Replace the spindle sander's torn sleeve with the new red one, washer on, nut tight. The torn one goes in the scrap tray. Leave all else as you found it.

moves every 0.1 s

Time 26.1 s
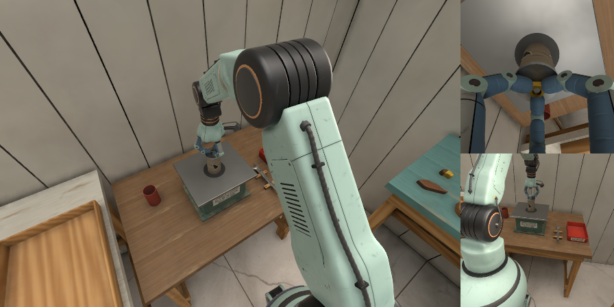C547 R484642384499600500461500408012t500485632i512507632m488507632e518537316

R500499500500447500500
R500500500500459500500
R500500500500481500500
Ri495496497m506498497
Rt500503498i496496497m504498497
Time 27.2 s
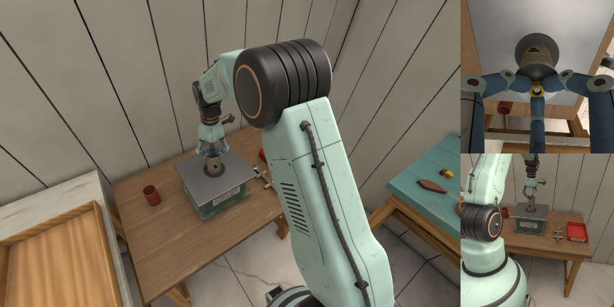C547 R484641384500600500513500401017t500483632i514508633m486508632e518537316

R500500500500543500500i507504499m494503500
R500500500500552500500t500496500i504503500
R500500500500555500500m498501501
R500500500500555500500
R500500500499554500500t500501500
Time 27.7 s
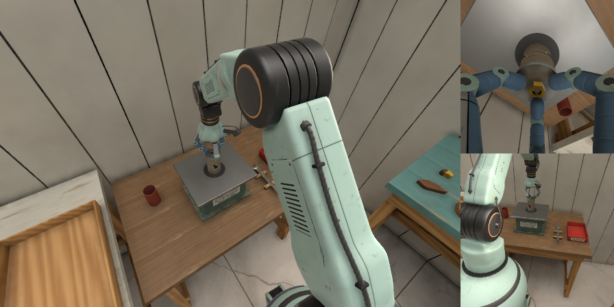C547 R484641384499600500427500432030t500477632i520512632m480511633e518537315

R500500500499554500500
R500500500500555500500
R500500500500556500500
R500500500499555500500
R500500500499555500500
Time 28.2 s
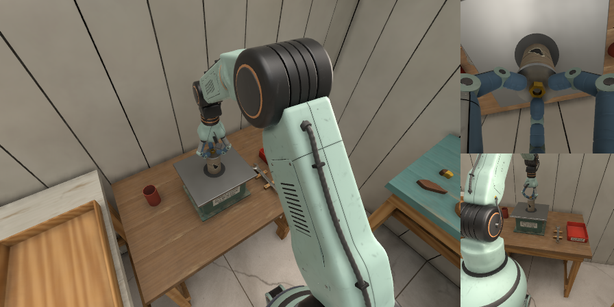C547 R484641384499600500404499528029t500478632i519512633m480511633e518537316

R500500500500555499500
R500500500500554499500
R500500500500555500500
R500500500500555500500
R500500500500555500500
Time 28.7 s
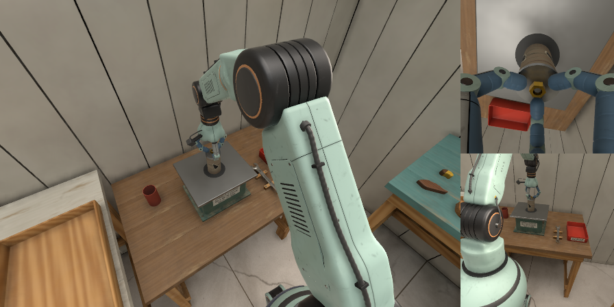C547 R484641384500600500477500597029t500478632i519512633m480511633e518537316

R500500500500554500500
R500500500500554500500
R500500500500555500500
R500500500500555500500
R500500500500555500500
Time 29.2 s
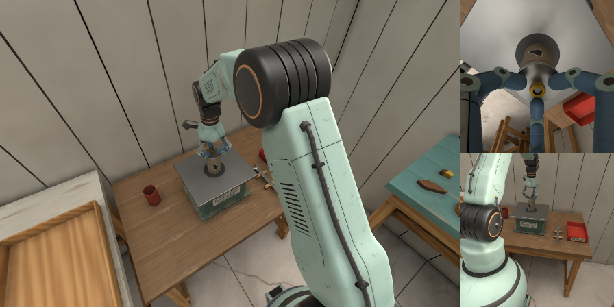C547 R484641384500600500572500569029t500478632i519512633m480511633e518537316

R500500500500556500500
R500500500500555500500
R500500500500554500500
R500500500500542500500
R500500500500521500500
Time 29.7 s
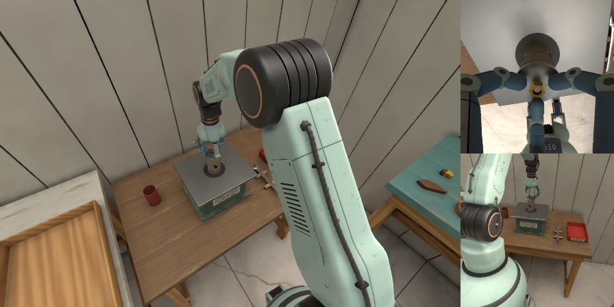C547 R484641384499600500598501480029t500478632i519512633m480511633e518537316

hold
hold
Rt500505500i496497500m504498500
hold
Ri496497500m504497500
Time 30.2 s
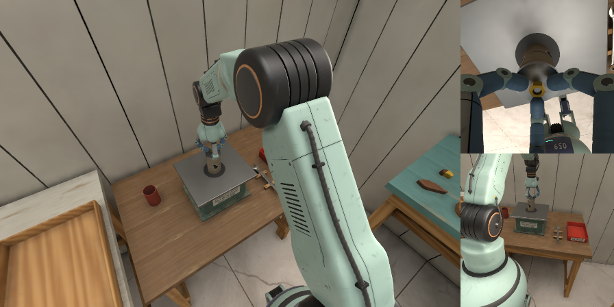C547 R484641384499600500597501475023t500481632i517510633m483510633e518537316

Rt500503500i496498500m505497500
Rt500503500i496498500
Rt500503500i496498500m505498500
Rt500504500i496497500m505497500
Rt500500499i498499498m502499498
Rt500502498i496498496m504498496
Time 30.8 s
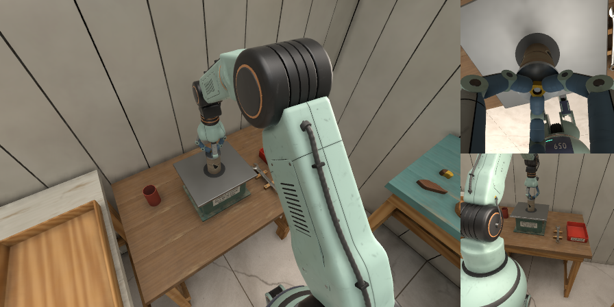C547 R484641384499600500597501475014t500485633i513507634m488507634e518537316

Rt500504496i493496494m507496494
R500500500500496500500
R500499500500478500500
R500499500500458500500
R500499500500449500500
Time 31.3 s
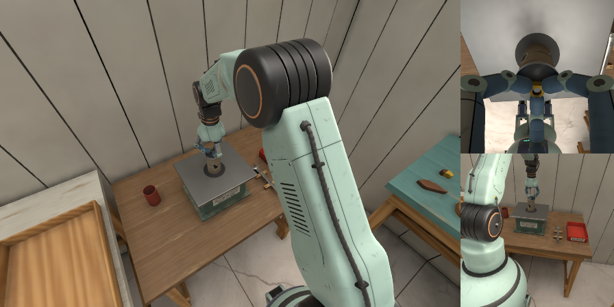C547 R484642384500600500600500508013t500485632i512507632m488507632e518537316

R500499500500447500500
R500499500500447500500
R500499499500448501500
R500499499500447501500
R500499500500446500500
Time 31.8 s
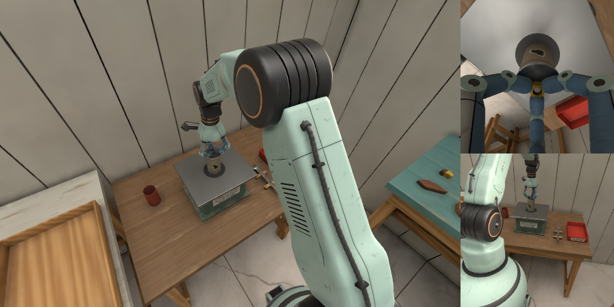C547 R484642383499600500547501588013t500485631i512507632m488507632e518537315

R500499499500447500500
R500499499500447500500
R500499499501448500500
R500499499500448501500
R500499499500447500500
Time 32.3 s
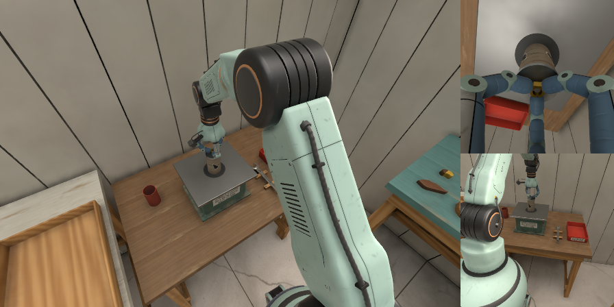C547 R484641384499600500450500587013t500485631i512508632m488507632e518537315

R500499499500447500500t500503498i494495496
R500499499500447500500
R500499499500447500500
R500499499500446500500
R501499500500447501500
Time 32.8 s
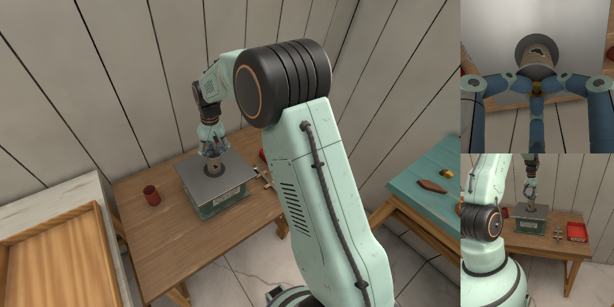C547 R483641383500600500400500504012t500485631i512507632m487506632e518537315

R501499500500447501500
R500499499501447500500
R500499500501447500500
R501499500500448500500
R501499500500448500500
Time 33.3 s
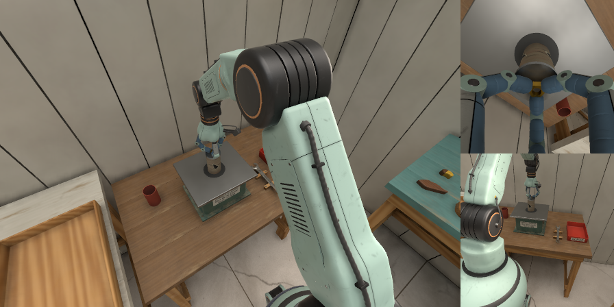C547 R484641384500600500443499418013t500485632i512507632m488506632e518537316

R500499500500447500500
R500499500500448501500
R500499500501451501500
R500499500501469500500
R500499500500489500500
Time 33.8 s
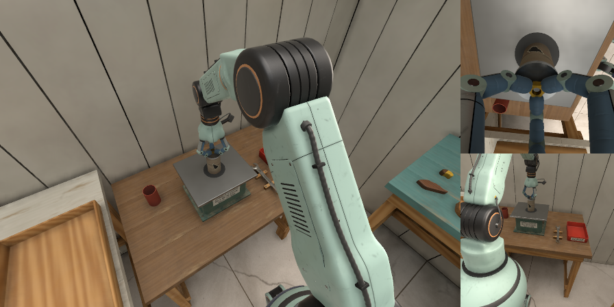C547 R484641383500600500526500403012t500485632i512507632m488506632e518537315

hold
hold
hold
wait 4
R500499500500501500500t500502499i497498498m504498498
R500499500500505500500t500499500i499500500m501500500
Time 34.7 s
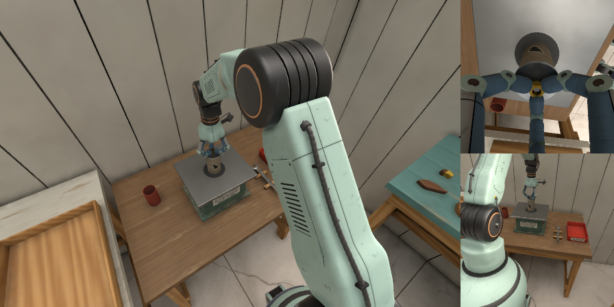C547 R484641383499600500526500404013t500485632i512507632m488506632e518537315

R500499500500513500500t500498500i502501500m498501500
R500499500500522500500t500496500i503502500m496502500
R500499500500536500500t500493500i506504499m493504499
R500500500500549500500i506504500
R500501500499554499500t500497500i504503500m496503500
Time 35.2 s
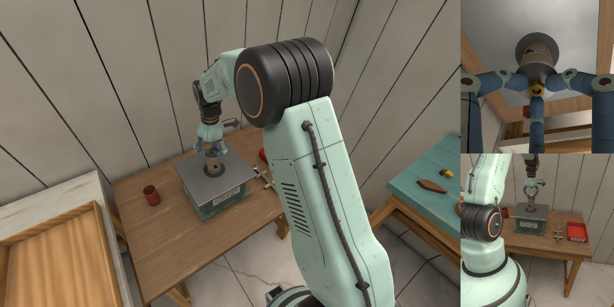C547 R484641384499600500471500404026t500478632i518510632m482510632e518536315

R500500500499554499500
R500500500500554500500
R500500500500555500500
R500500500500555500500
R500500500500555500500
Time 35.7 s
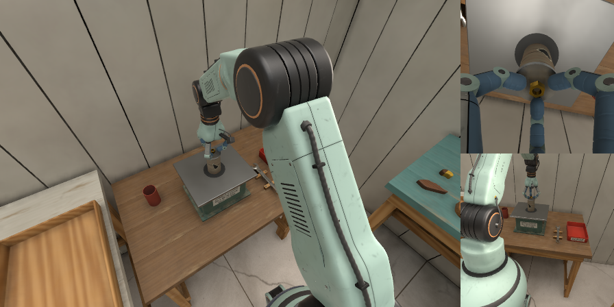C547 R484641384499600500403499477029t500477632i519511632m480511632e518536315

R500500500500555500500
R500500500499555500500
R500500500499555500500
R500500500500555500500
R500500500500555500500
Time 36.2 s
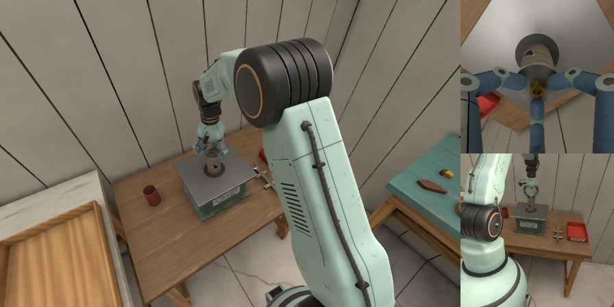C547 R484641383499600500431500573029t500477632i519511632m480511632e518536315

R500500500500554500500
R500500500500554500500
R500500500499554500500
R500500500499555500500
R500500500500555500500
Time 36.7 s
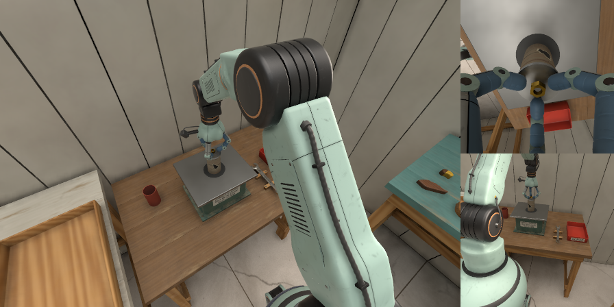C547 R484641384499600500527501596029t500477632i519511632m480511632e518537315

R500500500500555500500
R500500500500555500500
R500500500500555499500
R500500500500555500500
R500500500500554500500
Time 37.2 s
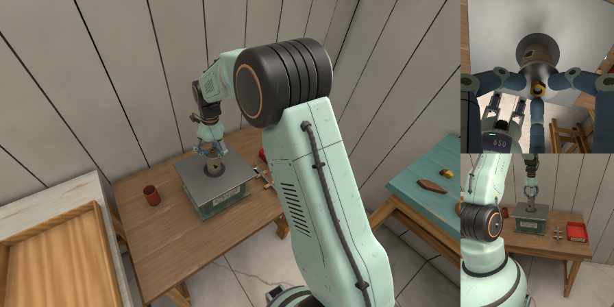C547 R484641384499600500597501524029t500477632i519511632m480511632e518536315

R500500500500551500500
R500500500500532500500
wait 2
R500500500500500500500
hold
Rt500505500i496498500m504498500
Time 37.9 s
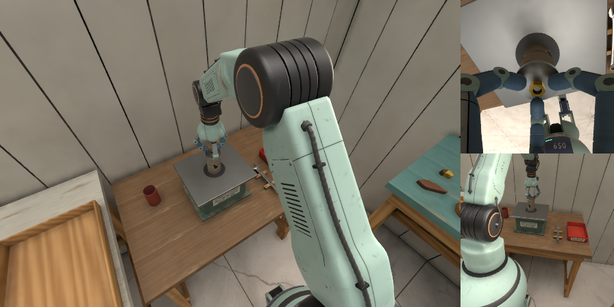C547 R484641384499600500597501475029t500477632i519511632m480511632e518536315

hold
R500501500i496498500m504498500
Rt500503501i496497500m504498500
Rt500503501i496497500m504498500
Rt500503500i496497500m504497500
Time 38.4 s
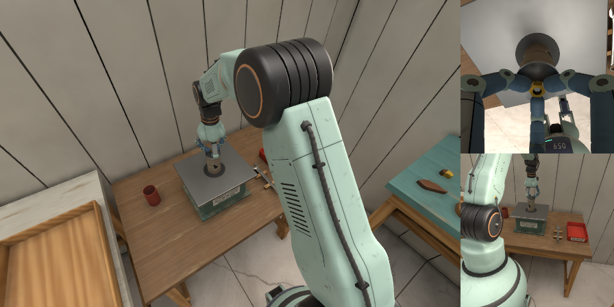C547 R484641384499600500597501475017t500483633i514508633m486508633e518536315

Rt500504500i498499500m504497500
Rt500500499i499500500m500499500
Rt500502499i497498498m503499498
Rt500503497i494497496m505497496
R500500500500496500500
R500500500500479500500t500504498
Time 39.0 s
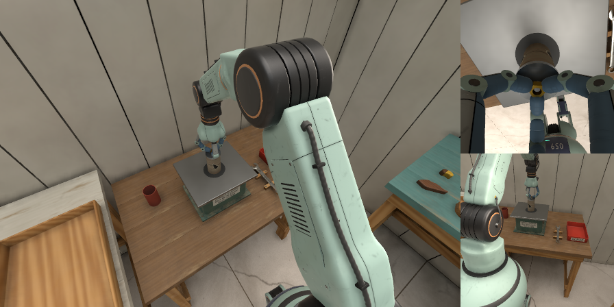C547 R484641384499600500598501482013t500485632i512508632m488507632e518537315

R499500500500460500500i495496497
R499499500500450500500m506498496
R500499500500449500500t500504498i494495496m507497496
R500500500500449500500i493495495
R500500500500449500500t500505497m507496495
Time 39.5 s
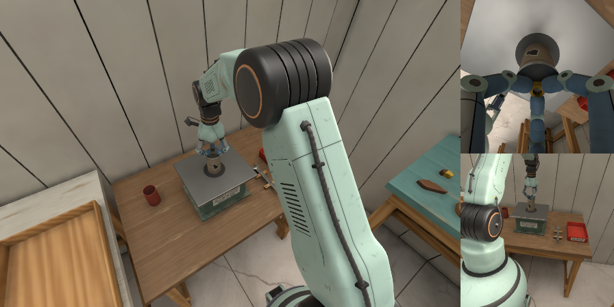C547 R484641384500600500573500568012t500485632i512507632m488507632e518537315

R500499500500449500500
R500499500500449501500
R499500500500449501500
R500499500500449500500
R500499499500449500500
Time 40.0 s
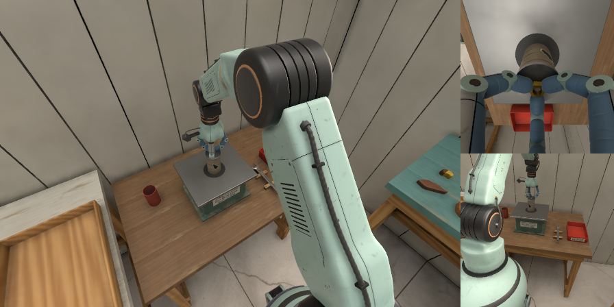C547 R484641384499600500485500599012t500486632i512507632m488507632e518537316

R500500499501449500500
R500499500501450500500
R500499500500449500500
R500500499500449500500
R500499499500449500500
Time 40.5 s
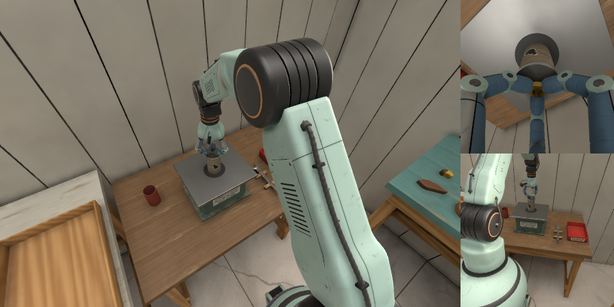C547 R484641384499600500415499552012t500486632i512507632m488507632e518537315

R500499500500449500500
R500500500500449500500
R500499499500449500500
R500499499500449500500
R500500500500449500500
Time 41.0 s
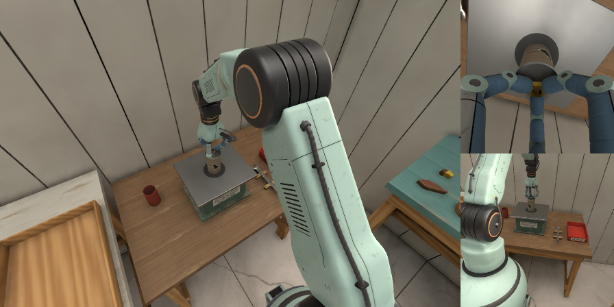C547 R484641384500600499413500450012t500486632i512507632m488507632e518537315

R500499500501449501500
R500499500501449501500
R500500500500449500500
R500501500500450500500
R500500500500453500500
